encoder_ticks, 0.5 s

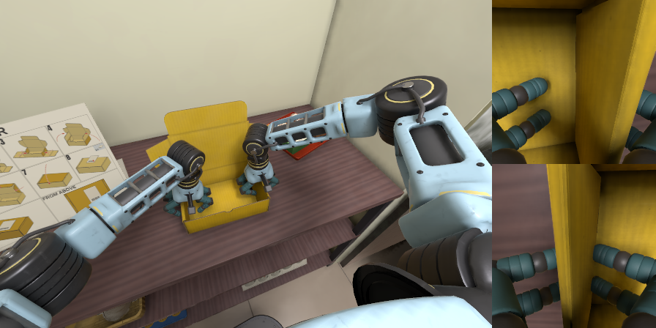R joints 97 45 -124 97 -91 64 149, 470 -242 11, 0 -7 -100, 13 99 -7, 15, tips 19 -9 106, 19 22 110, -19 22 110, -19 -8 107. L joints 64 -2 -78 59 -124 95 142, 498 -9 7, 3 17 -99, 13 98 17, 46, tips 19 31 115, 19 -31 115, -19 -31 115, -19 31 115. Torso joints 677. Base. Camera 119 -30 577, 62 -29 -73, -42 -91 0
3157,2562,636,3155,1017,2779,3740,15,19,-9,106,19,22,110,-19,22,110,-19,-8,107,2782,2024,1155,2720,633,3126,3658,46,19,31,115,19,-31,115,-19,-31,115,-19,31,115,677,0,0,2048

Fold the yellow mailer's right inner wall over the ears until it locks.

3160,2541,622,3138,1010,2808,3747,0,19,-6,104,19,10,103,-19,10,103,-19,-2,101,2778,1994,1138,2669,622,3119,3654,58,19,31,115,19,-51,119,-19,-49,119,-19,32,115,675,0,0,2048
